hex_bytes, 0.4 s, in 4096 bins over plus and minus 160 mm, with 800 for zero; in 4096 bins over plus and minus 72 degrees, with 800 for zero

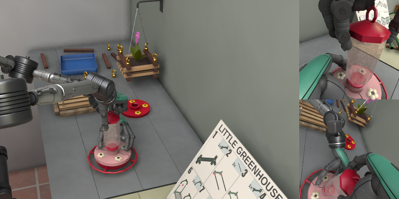R -113 717 1014, 0 100 2, 26 -2 97, 55, tips 15 12 125, 24 81 126, 6 82 126, -10 40 66, -22 39 59. L -106 835 1029, -9 75 -66, -98 7 21, 76, tips 22 -3 124, 24 -93 125, 11 -94 124, -10 -41 64, -21 -40 58. Base. Camera 881, 1 53 85, 100 -2 0

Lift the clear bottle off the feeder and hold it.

8037FB80080E7FB57878580180E7F3800804801800800800800800800800800800800800800800800800341800800800800800800800800800800800800800800800800800800
